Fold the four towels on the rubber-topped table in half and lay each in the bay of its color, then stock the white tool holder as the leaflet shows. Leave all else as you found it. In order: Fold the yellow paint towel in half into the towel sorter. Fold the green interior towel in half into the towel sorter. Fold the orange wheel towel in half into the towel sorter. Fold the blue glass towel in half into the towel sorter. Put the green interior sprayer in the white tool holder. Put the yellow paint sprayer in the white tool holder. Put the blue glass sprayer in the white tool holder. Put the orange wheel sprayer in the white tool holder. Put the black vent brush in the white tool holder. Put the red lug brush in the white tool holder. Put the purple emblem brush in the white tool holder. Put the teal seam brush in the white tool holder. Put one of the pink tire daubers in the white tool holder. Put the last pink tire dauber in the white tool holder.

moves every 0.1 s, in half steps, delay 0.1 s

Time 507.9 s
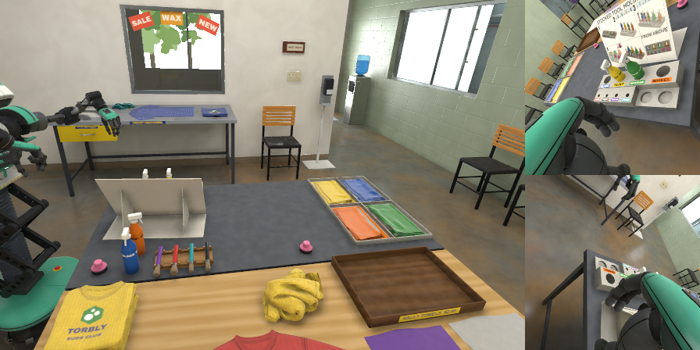C524 R285622520510599503530494595044t515517624i524576626m506577625r490540566l479539560e210618471 L298627663513599502418509557044t514483625i524424625m507424625r490460566l479461559e210619719

B500497502
B500492503
B500486507
B500480510
B501474513
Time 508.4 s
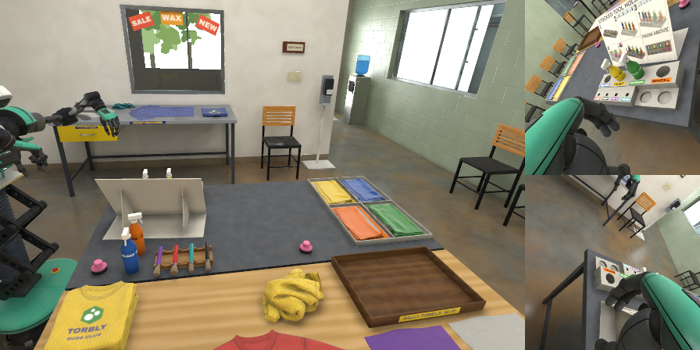C524 R287622518510599502529495596044t515517624i524576626m506577625r490540566l479539560e212618467 L296627662513599502417509555044t514483625i524424625m507424625r490460566l479461559e208619715

B501468516
B500463518
B500458521
B501453523
B501449525
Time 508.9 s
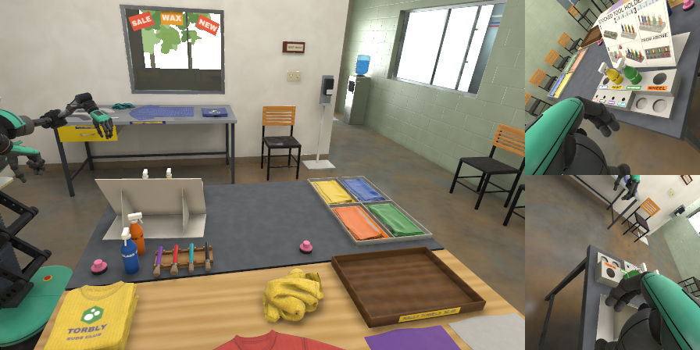C524 R292622506510599503522495597044t515517624i524576626m506577625r490540566l479539560e221618452 L292627650512599503414509549044t514483625i524424625m507424625r490460566l479461559e201619699

B501445527
B501442529
B501440529
B501439530
B502438531
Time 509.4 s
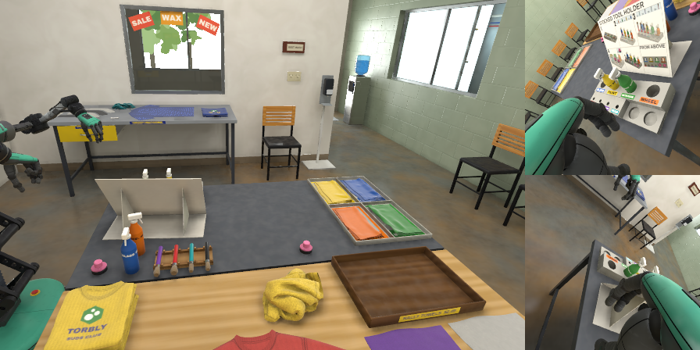C524 R303622488509599504512495599044t515517624i524576626m506577625r490540566l479539560e237618427 L287627631512599505409509540044t514483625i524424625m507424625r490460566l479461559e192619671

B502437531
B501438531
B501439531
B501440530
B501442528
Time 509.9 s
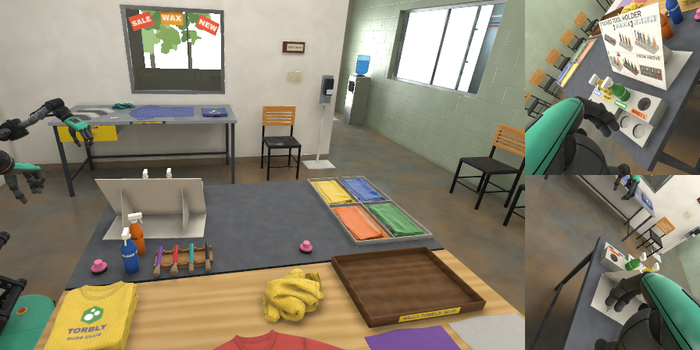C524 R316622470509599505500495600044t515517624i524576626m506577625r490540566l479539560e258618402 L284627610511599506405509529044t514483625i524424625m507424625r490460566l479461559e184619639

B501445527
B501448526
B501452524
B501456521
B500461519
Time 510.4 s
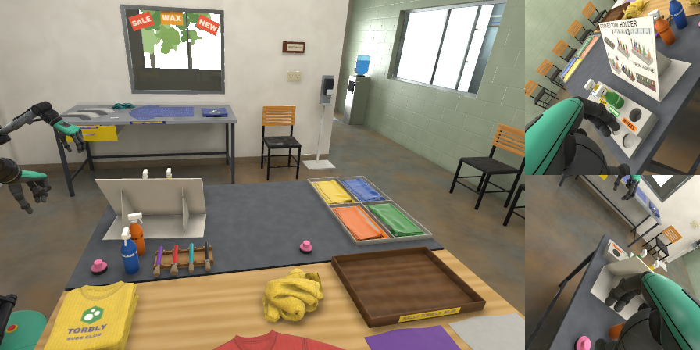C524 R329622456508599506490494599044t515517624i524576626m506577625r490540566l479539560e278618383 L284627593511599507402509520044t514483625i524424625m507424625r490460566l479461559e181619611

B500466517
B500472514
B500478511
B500484508
B500490505
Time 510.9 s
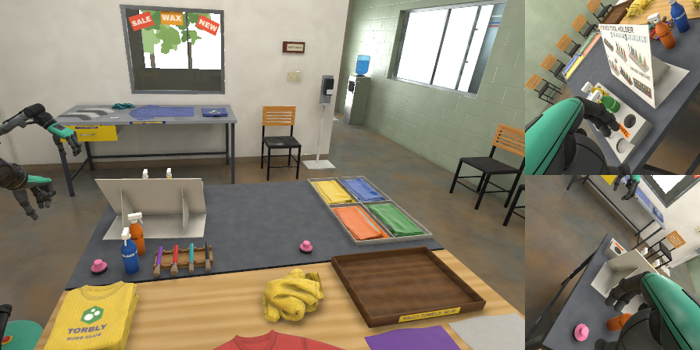C524 R337622449508599507485494599044t515517624i524576626m506577625r490540566l479539560e291618372 L284627583510599508401509514044t514483625i524424625m507424625r490460566l479461559e181619594

B500495502
B502492503
B505480509
B508466515
B510455519
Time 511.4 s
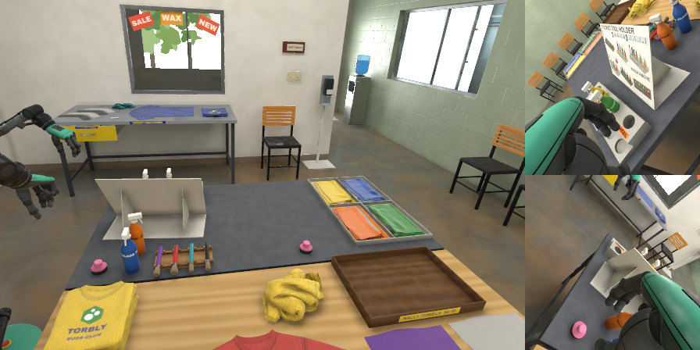C524 R340621448508599506482495598044t515517624i524576626m506577625r490540566l479539560e297618368 L284627581511599507401510512044t514483625i524424625m507424625r490460566l479461559e182619588

B512447522
B514442525
B514441525
B513444524
B512451521
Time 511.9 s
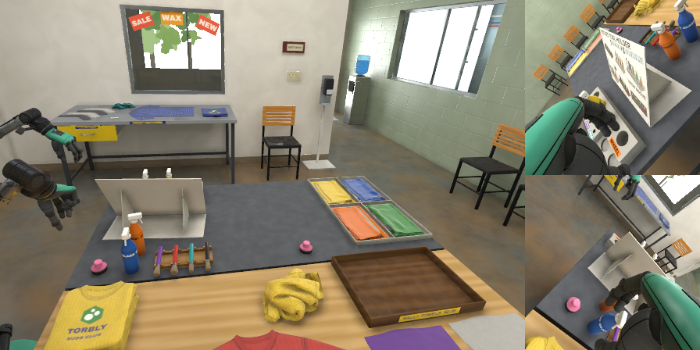C524 R363622436507599507474495596044t515517624i524576626m506577625r490540566l479539560e324618355 L296627563509599509400509503044t514483625i524424625m507424625r490460566l479461559e191619564

B510460517
B506472512
B503485507
hold
hold
